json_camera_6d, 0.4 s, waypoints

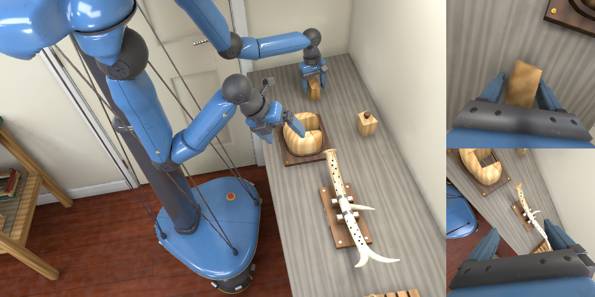R 173 -38 1028, 62 47 63, 75 -15 -64, 94. L 379 -256 1536, 21 72 67, -96 26 2, 65. Base. Camera 1130, -17 -62 -77
{"right": {"position": [0.173, -0.038, 1.028], "rotation": [0.210, -0.870, 0.445, 0.754, -0.146, -0.641], "gripper": 0.094}, "left": {"position": [0.379, -0.256, 1.536], "rotation": [0.159, 0.647, -0.746, -0.964, 0.264, 0.023], "gripper": 0.065}, "base": [0.000, 0.000, 0.000]}

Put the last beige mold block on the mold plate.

{"right": {"position": [0.172, -0.038, 1.028], "rotation": [0.210, -0.871, 0.444, 0.755, -0.145, -0.640], "gripper": 0.094}, "left": {"position": [0.381, -0.250, 1.542], "rotation": [0.159, 0.647, -0.746, -0.963, 0.268, 0.027], "gripper": 0.065}, "base": [0.000, 0.000, 0.000]}
